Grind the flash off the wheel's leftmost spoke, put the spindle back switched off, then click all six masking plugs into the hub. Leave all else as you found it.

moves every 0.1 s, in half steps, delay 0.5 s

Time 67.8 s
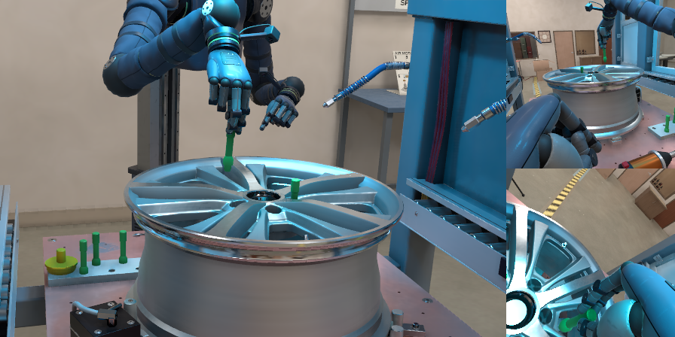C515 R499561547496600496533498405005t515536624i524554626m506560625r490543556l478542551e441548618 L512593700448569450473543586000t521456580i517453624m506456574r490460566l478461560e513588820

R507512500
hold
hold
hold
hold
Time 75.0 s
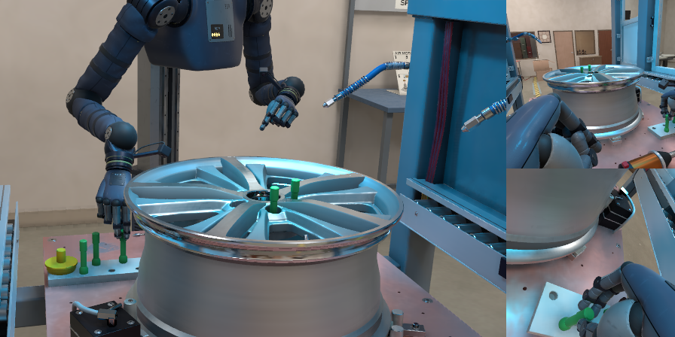C515 R433636606500600500507500400007t515536624i524558625m506557625r490540562l479540556e390581699 L512593700448569450473543586000t521456580i517453624m506456574r490460566l478461560e513588820

R500390503474516509500
R507394490477512510500r499501499l500501498
R517398472484506512500
R526404455491502514500e514508391
R531410446495498516500r500501499e515496368
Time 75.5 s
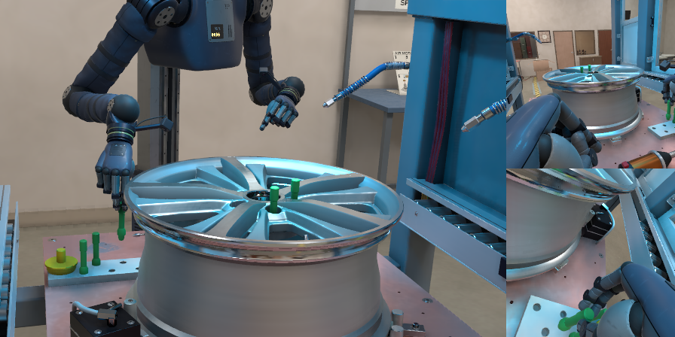C515 R433614606497600492501492400007t515535624i524558625m506557625r490541558l479541553e388580700 L512593700448569450473543586000t521456580i517453624m506456574r490460566l478461560e513588820

R533412442497496515500
R537414444498494514500
R551420445498494514500
R564430449500492513500
R579446452505488504500e551458393
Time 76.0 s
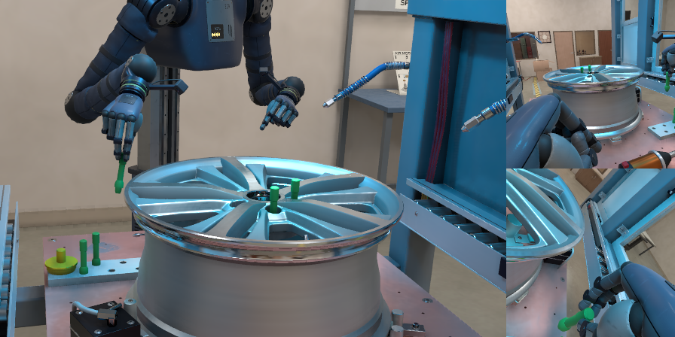C515 R437586599485596476496475403007t515535624i524558625m506557625r490542556l478542551e393582680 L512593700448569450473543586000t521456580i517453624m506456574r490460566l478461560e513588820

R590464456512482493500
R599482465516480488500
R605494473516480488500
R607498476516480488500
R609500474516480488500
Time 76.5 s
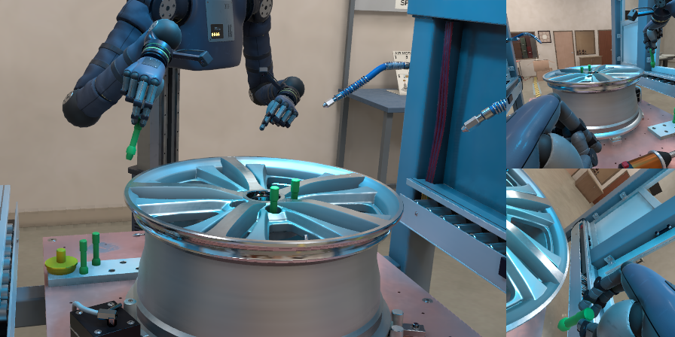C515 R448566585475593474504474404007t515535624i524558625m506557625r490543556l478542550e402575651 L512593700448569450473543586000t521456580i517453624m506456574r490460566l478461560e513588820

R609502474516480488500
R609502474515480486500
R609502474515480486500
R605506475515482486500
R588522480510486490500
